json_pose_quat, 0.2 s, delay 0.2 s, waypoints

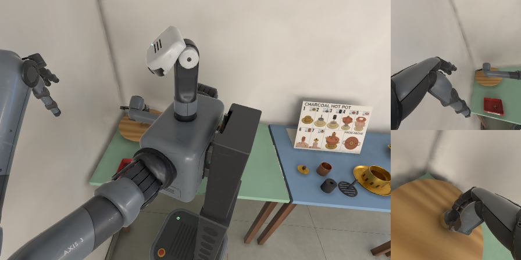R 520 -377 852, 0 0 -100, 35 -94 0, 33, tips 17 21 124, 26 71 125, 6 70 125, -13 42 56. L 363 151 1380, 0 -33 -94, -77 61 -21, 96, tips 17 13 122, 29 -106 123, 6 -107 125, -18 -107 121. Base. Camera -134 415 1678, 25 -69 -68, -92 -39 5
{"right": {"position": [0.520, -0.377, 0.852], "rotation": [0.002, 0.984, 0.179, -0.003], "gripper": 0.033, "thumb": [0.017, 0.021, 0.124], "index": [0.026, 0.071, 0.125], "middle": [0.006, 0.070, 0.125], "ring": [-0.013, 0.042, 0.056]}, "left": {"position": [0.363, 0.151, 1.380], "rotation": [0.071, 0.416, -0.894, 0.152], "gripper": 0.096, "thumb": [0.017, 0.013, 0.122], "index": [0.029, -0.106, 0.123], "middle": [0.006, -0.107, 0.125], "ring": [-0.018, -0.107, 0.121]}, "base": [0.000, 0.000, 0.000]}

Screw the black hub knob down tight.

{"right": {"position": [0.519, -0.378, 0.853], "rotation": [0.002, 0.808, 0.589, -0.001], "gripper": 0.040, "thumb": [0.017, 0.018, 0.124], "index": [0.026, 0.075, 0.125], "middle": [0.006, 0.075, 0.125], "ring": [-0.013, 0.041, 0.065]}, "left": {"position": [0.361, 0.150, 1.380], "rotation": [0.070, 0.416, -0.894, 0.152]}}
